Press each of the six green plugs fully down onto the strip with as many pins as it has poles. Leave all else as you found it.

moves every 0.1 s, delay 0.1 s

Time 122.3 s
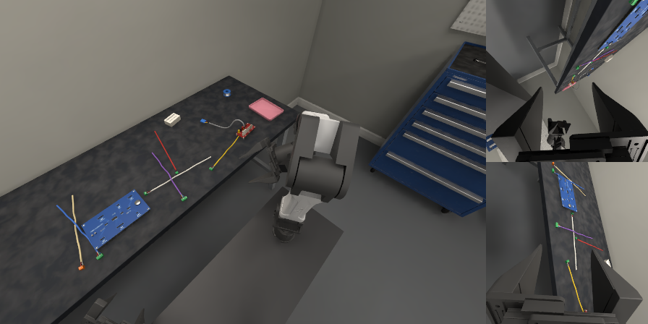C552 R500622340411545499468437571075 L433650259516545588420454538075 E453552

hold
E510500
E535500
E569500
E599500
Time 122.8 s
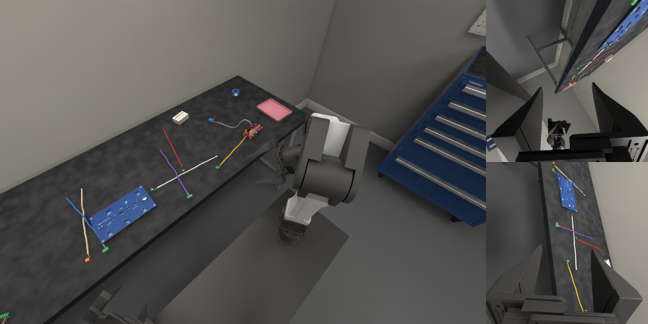C552 R505622340411545503471437572075 L434650262520545587422454542075 E461552

E616500
E615500
E598500
E565500
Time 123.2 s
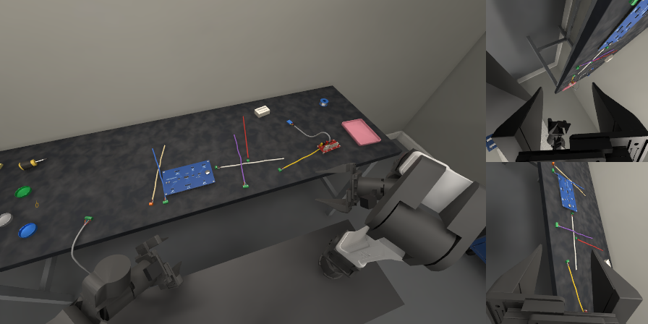C552 R555617325421545542505437578075 L458645286555545570448454572075 E488552

hold
hold
hold
hold
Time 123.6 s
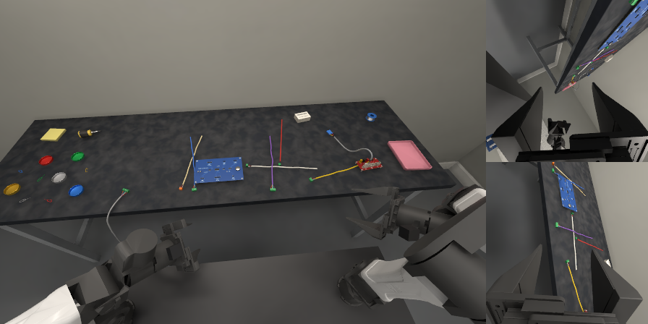C552 R569619312433545559523437574075 L466647296570545555466454582075 E495552

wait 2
L499499502499497501467
L497498504497494502500
L487495510496490503500
L475494517495487504500
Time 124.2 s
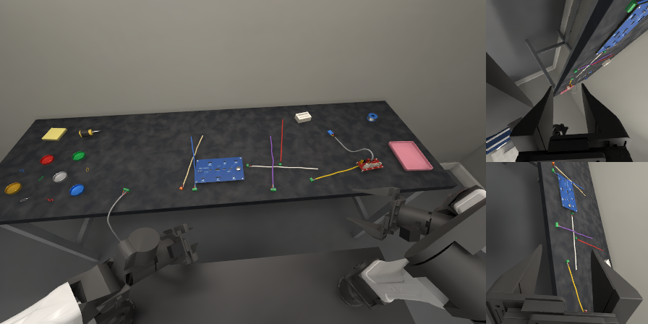C552 R570619312433545559523437574075 L465648298566549557463455581042 E495552

L462496525495485504500
L455497530494485504500
L450496533494486503500
L450494533495487502500
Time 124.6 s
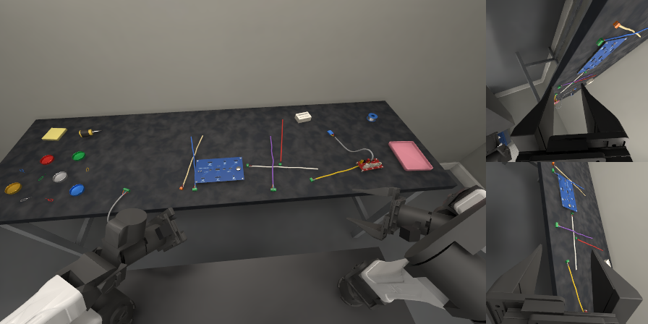C552 R570619312433545559523437574075 L450648308552556565450458576042 E495552

L448495534495487502500
L449500532493488502500
L449502532491488501500
L449501532491488500500
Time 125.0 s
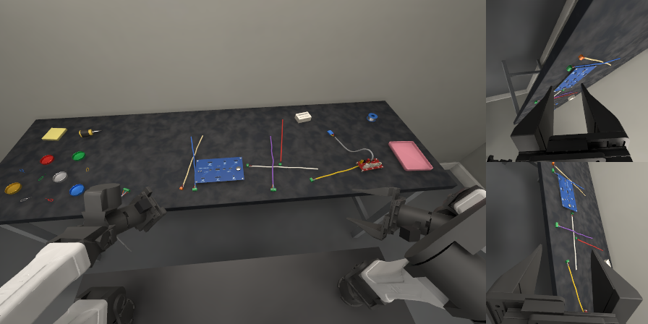C552 R570619312433545559523437574075 L430647321540562568440462570042 E495552

L450502532490488499500
L450504531490487499500
L450507529489487498500
L449508527488486497500
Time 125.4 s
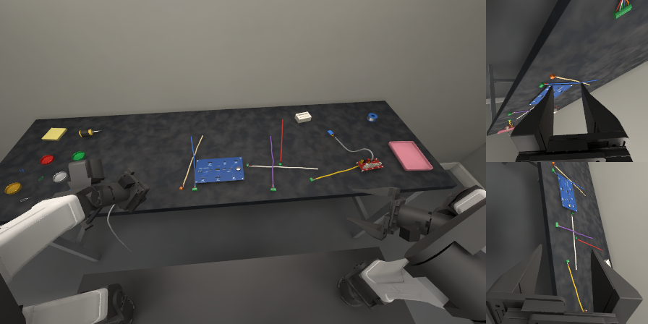C552 R570619312433545559523437574075 L408648337528570566427471562042 E495552

L448510525487485496500
L450511525487484495500
L455516522487484493500
L462521518487484492500
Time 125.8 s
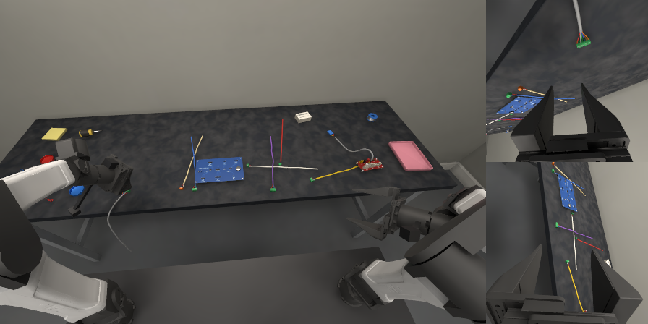C552 R570619312433545559523437574075 L391651347520577561416482551042 E495552

L472529512489485493500
L482533508491487494500
L491531500493491495500
L495524497496495497500
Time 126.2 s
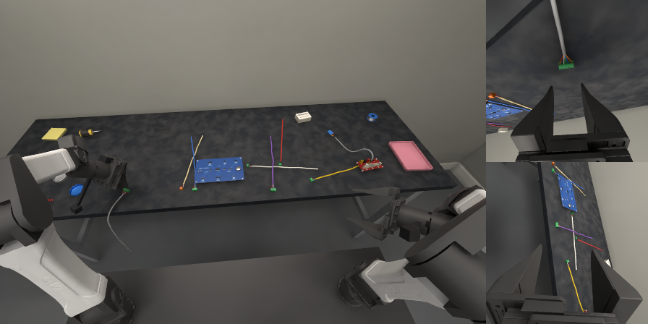C552 R570619312433545559523437574075 L383663351518583553407497537042 E495552

L496514498498497499500
hold
hold
L500512499500499499500
L502516501
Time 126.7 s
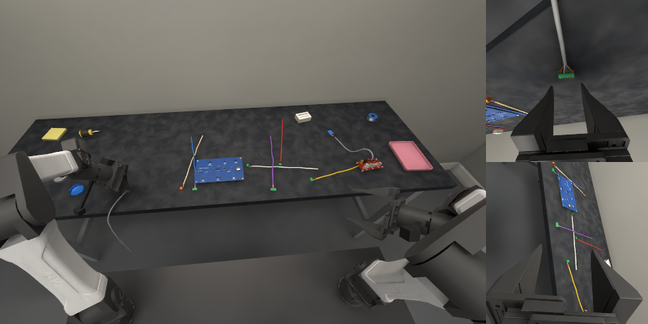C552 R570619312433545559523437574075 L382665351518583553407498536042 E495552

L502519500501500498500
L501518499
L503515499
L502512498500500499500
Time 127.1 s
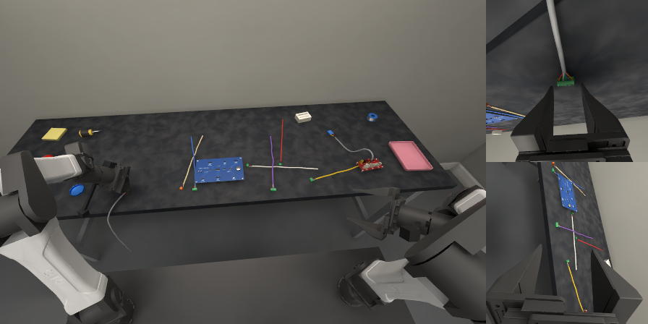C552 R570619312433545559523437574075 L382670352519582554407498536042 E495552

L502509498
L503508498
hold
hold
L502507498499500499460
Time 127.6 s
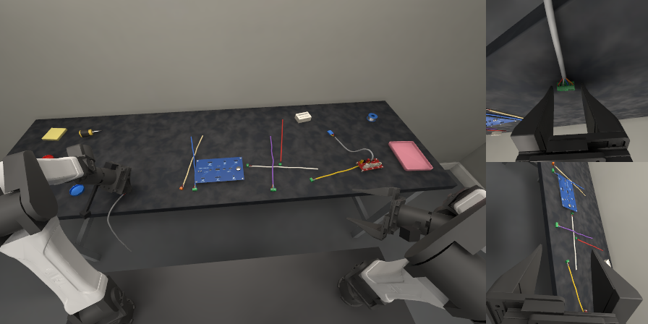C552 R570619312433545559523437574075 L382671352519581555407497536042 E495552

L502507498499500499460
L501507497499499498465
hold
hold
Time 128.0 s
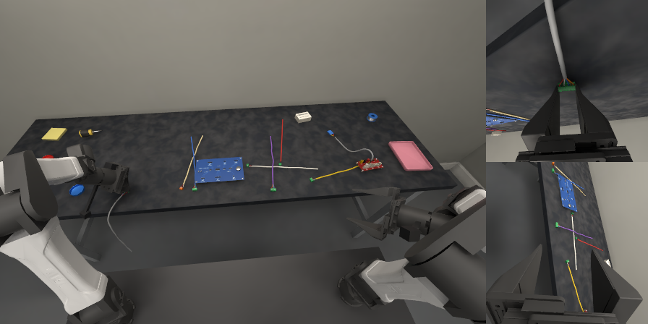C552 R570619312433545559523437574075 L382671352519581555407497536024 E495552

hold
L500491499500499500500
L499475501501498501500
L506459502499496502500
L517449507499494503500
L533454510499493503500
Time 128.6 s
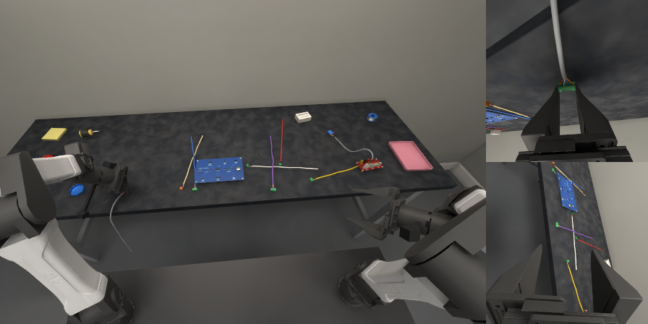C552 R570619312433545559523437574075 L384666351518583553406499534024 E495552

L547467509499493502500
L556479510499493502500
L558486512500493502500
L557488513502493502500
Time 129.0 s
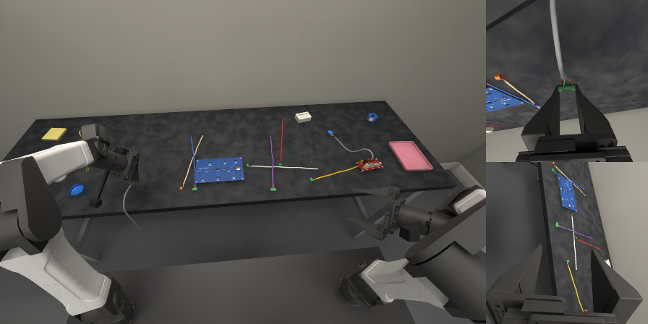C552 R570619312433545559523437574075 L401654354511585552403498525024 E495552

L556487514503494501500
L557491514503494501500
L559496515503494501500
L562500515503494501500
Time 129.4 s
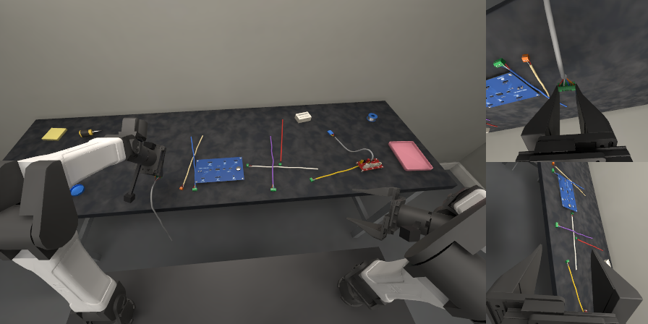C552 R570619312433545559523437574075 L424652358506585552401497517024 E495552

L561502514503494500500
L559503513504493499500
L559505513505493499500
L560506513506493499500
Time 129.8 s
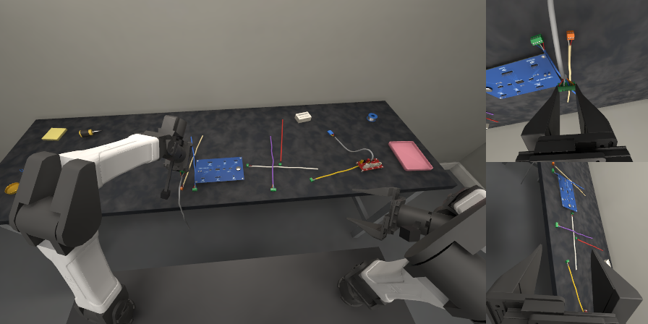C552 R570619312433545559523437574075 L450653362501583556400497506024 E495552

L560508513507493498500
L552515511508493496500
L541523507509493496500
L524523504507494497500
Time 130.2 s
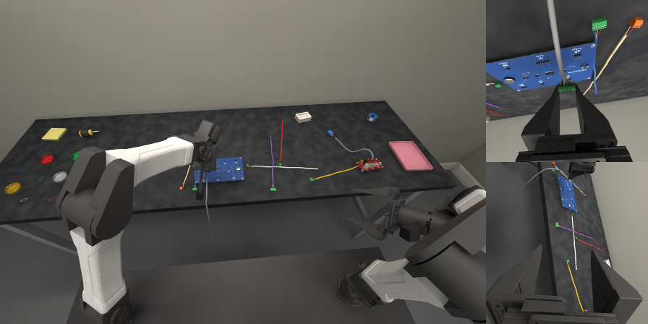C552 R570619312433545559523437574075 L469656365499579561400499498024 E495552

L511521500504496498500
L503517497
L500513497
hold
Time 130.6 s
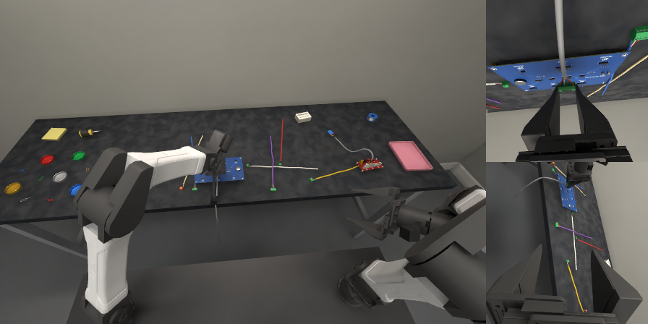C552 R570619312433545559523437574075 L476662366498574567400504493024 E495552

hold
hold
hold
hold
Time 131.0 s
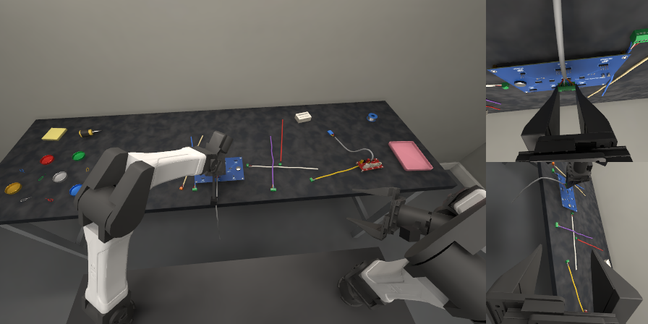C552 R570619312433545559523437574075 L476662366498574567400504493024 E495552

hold
hold
hold
hold
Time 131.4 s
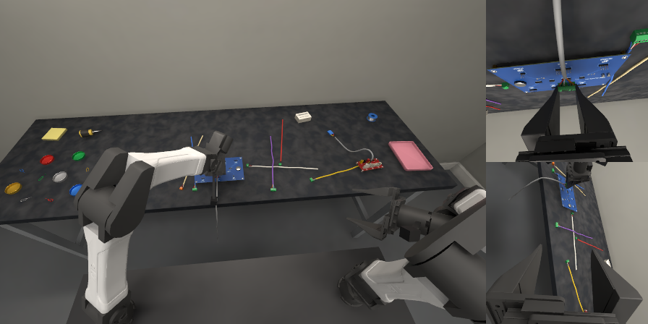C552 R570619312433545559523437574075 L476662366498574567400504493024 E495552

hold
hold
hold
hold
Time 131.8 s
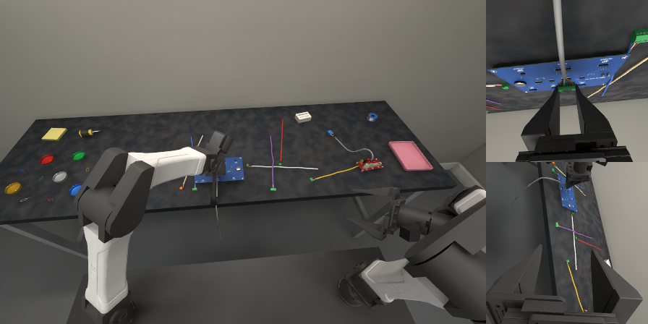C552 R570619312433545559523437574075 L476662366498574567400504493024 E495552

hold
hold
hold
hold
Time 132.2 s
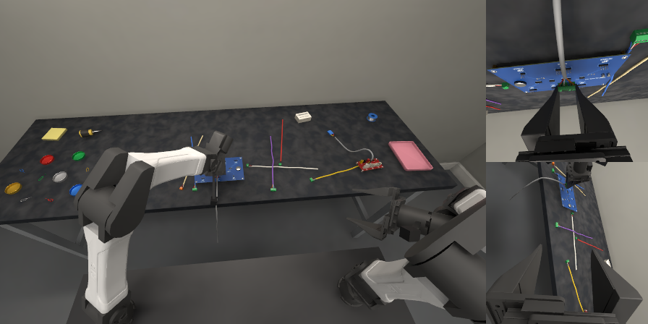C552 R570619312433545559523437574075 L476662366498574567400504493024 E495552

hold
hold
hold
hold
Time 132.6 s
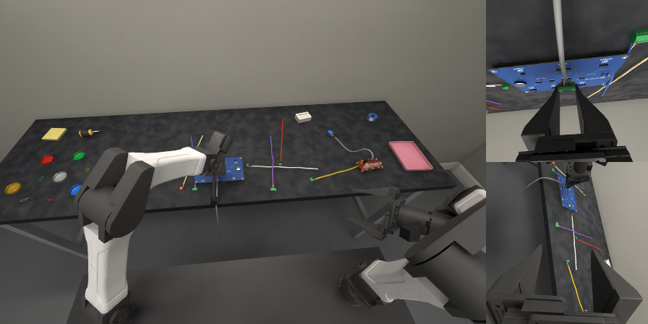C552 R570619312433545559523437574075 L476662366498574567400504493024 E495552

hold
hold
hold
hold
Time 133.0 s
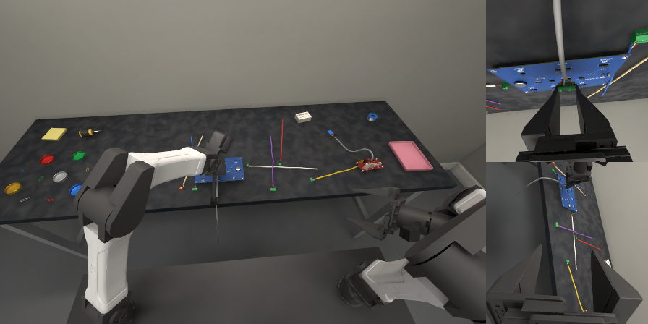C552 R570619312433545559523437574075 L476662366498574567400504493024 E495552

hold
hold
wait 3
L503509498498501500500
L505510498497503499500
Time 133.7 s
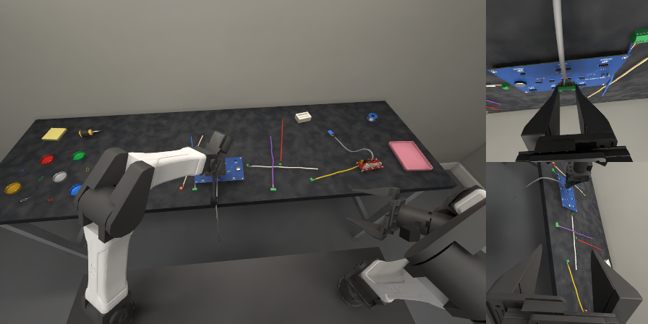C552 R570619312433545559523437574075 L476662366498574567400504493024 E495552

L506509498497504499500
L507506499
L505504500
hold
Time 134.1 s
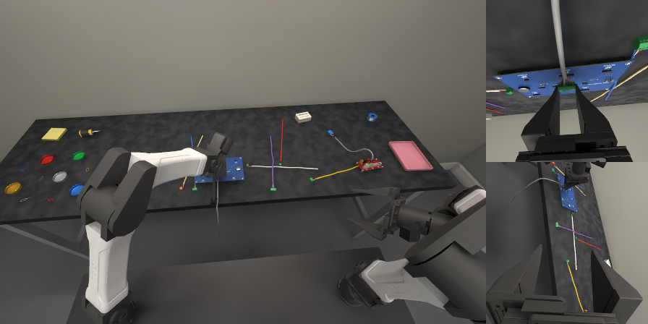C552 R570619312433545559523437574075 L477664365501576565400505496024 E495552

hold
L502507500499501500500
L501511499498501501500
L502512498498501501500
L501511497498501501500
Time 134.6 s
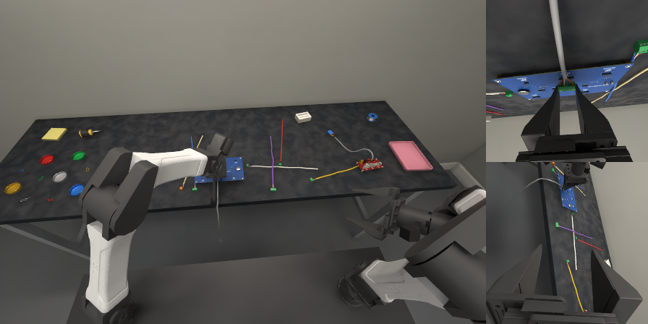C552 R570619312433545559523437574075 L476666364500577564400504496024 E495552

L500514496497501502500
L498516494496501502500
L498517494
hold
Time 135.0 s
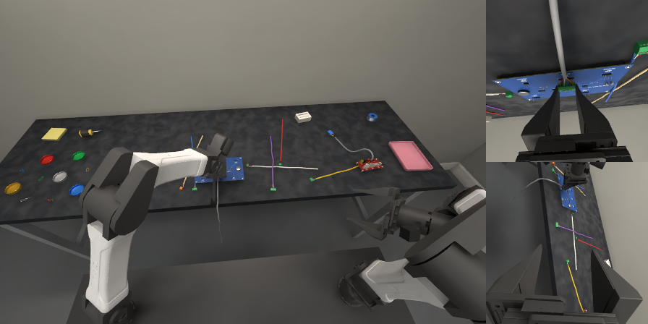C552 R570619312433545559523437574075 L476666364500577564400504496024 E495552

hold
hold
hold
L492529480490501504500
L486541466484501505500
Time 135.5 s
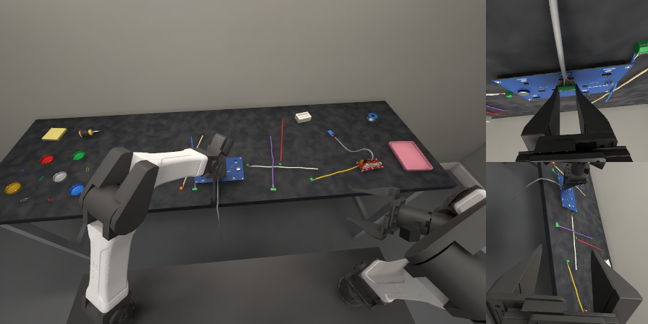C552 R570619312433545559523437574075 L476666364500577564400504496024 E495552

L482552452478501507500
L477564438472502508500
L470576425466502510500
L467587410460503512500
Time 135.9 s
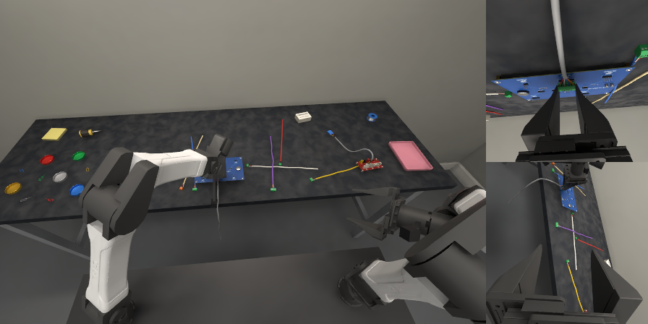C552 R570619312433545559523437574075 L476668364501578563400506495024 E495552

L462597396454503514500
L458604386450503515500
L456605384449502516500
L456600387450502515500
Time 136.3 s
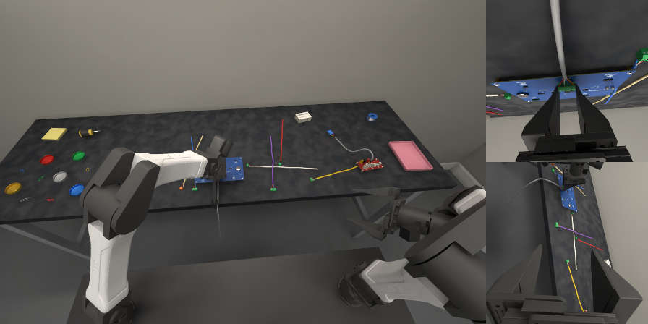C552 R570619312433545559523437574075 L477670363502578562400506495024 E495552

L461586401456502514500
L469570418464502512500
L474555435472501509500
L480540452479501507500
L486526467486501505500
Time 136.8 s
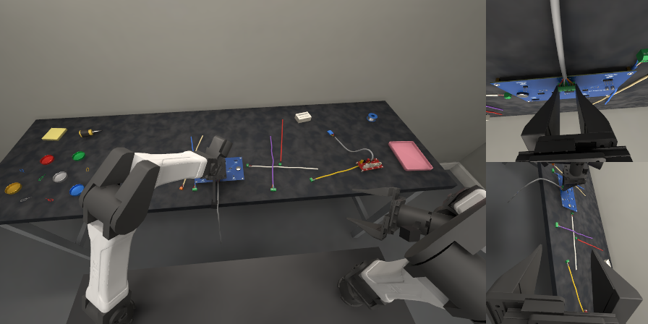C552 R570619312433545559523437574075 L477668364502577564400507495024 E495552

L493510483493501503500
L500494499500500501500
L506480512507500498500
L506477515508500498500
L507478515
L507478515
hold
L507479514507500497515
L504489508504500498500
L503498502501500499500
